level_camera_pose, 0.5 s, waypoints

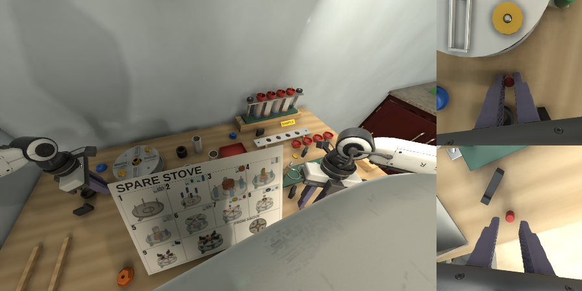R 303 503 174, -4 98 -21, 98 0 -22, 32. L -432 533 248, 9 99 6, 54 1 -84, 15. Base. Head -24 49. Camera 1371, 0 75 66, 100 0 0
R576626293496598479598500478032 L392633312509599506554501416015 B500500500 E500500

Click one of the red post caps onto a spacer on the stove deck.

L392628312509599506554501416000
